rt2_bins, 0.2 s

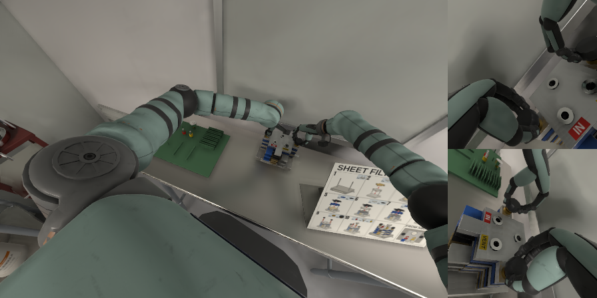R 592 -13 159, 0 -1 -100, 43 90 -1, 26, tips 13 20 104, 19 58 106, 3 59 105. L 572 117 159, 0 0 -100, -100 -7 0, 25, tips 13 -20 104, 18 -58 105, 4 -59 105. Base. Head 33 54. Camera 58 40 673, 50 32 -81, 54 -84 0

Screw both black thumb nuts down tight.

0 128 128 128 128 128 66 222 128 128 128 128 128 128 128 128 128 127 128 127 128 128 65 222 128 128 128 129 129 128 128 128 128 128 128 128 128 128
